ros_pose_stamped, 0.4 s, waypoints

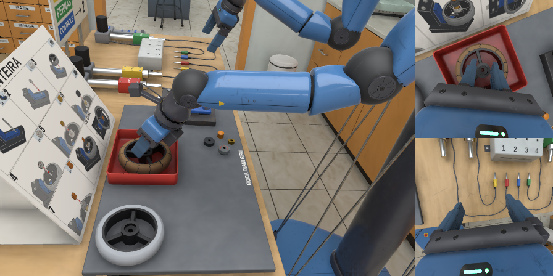R 474 -430 162, 40 -22 -89, 10 -96 28, 94. L 666 43 57, 43 -29 -85, -55 -83 0, 33. Camera 617 651 532, -13 -80 -59, -99 9 10
right_pose: {position: {x: 0.4739, y: -0.4303, z: 0.1622}, orientation: {x: 0.969, y: 0.077, z: 0.195, w: 0.127}}
right_gripper: {position: 0.0940}
left_pose: {position: {x: 0.6659, y: 0.0430, z: 0.0572}, orientation: {x: 0.922, y: -0.277, z: 0.258, w: 0.078}}
left_gripper: {position: 0.0331}

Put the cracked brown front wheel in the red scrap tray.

right_pose: {position: {x: 0.4737, y: -0.4305, z: 0.1625}, orientation: {x: 0.969, y: 0.077, z: 0.195, w: 0.127}}
left_pose: {position: {x: 0.6650, y: 0.0433, z: 0.0564}, orientation: {x: 0.922, y: -0.277, z: 0.258, w: 0.077}}
left_gripper: {position: 0.0461}
